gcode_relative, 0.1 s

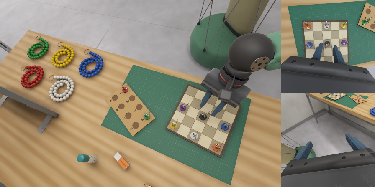R 654 -39 144, -12 85 -52, 98 20 9, 110. L 672 732 73, 41 18 -90, 41 -91 1, 33. Camera 847 858 607, 2 -45 -89, -92 34 -19

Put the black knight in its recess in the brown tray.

T1 G91 G1 X0.0 Y-0.5 Z0.0
T2 G91 G1 X-0.3 Y-0.5 Z-1.3
